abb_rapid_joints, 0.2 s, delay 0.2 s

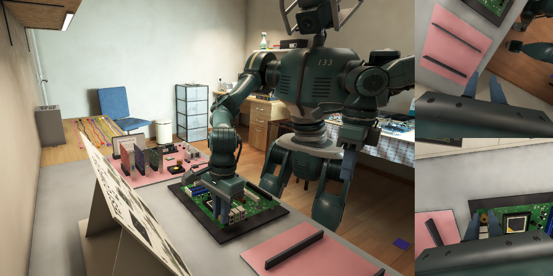R joints 66 -5 -62 40 -127 90 49, 576 -5 57, 0 0 -100, -17 -99 0, 19. L joints 121 52 -126 118 -77 73 -31, 397 228 196, 0 0 -100, -100 -1 0, 26. Torso joints 418. Base. Camera 1000 319 443, -71 -63 -31, -66 75 1
T_ROB_R: MoveAbsJ [66.5,-5.0,-62.2,40.3,-127.3,89.6,49.2], vmax, fine, tool0;
T_ROB_R: g_MoveTo 18.7;
T_ROB_L: MoveAbsJ [121.3,51.8,-125.6,118.1,-77.4,73.0,-30.9], vmax, fine, tool0;
T_ROB_L: g_MoveTo 25.6;
Set_torso [418.0];
Set_base [0.0,0.0,0.0];

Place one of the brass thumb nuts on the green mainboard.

T_ROB_R: MoveAbsJ [63.8,-4.9,-56.0,42.4,-133.1,91.5,92.8], vmax, fine, tool0;
T_ROB_R: g_MoveTo 28.7;
T_ROB_L: MoveAbsJ [121.3,51.8,-125.6,118.0,-77.3,73.0,-30.9], vmax, fine, tool0;
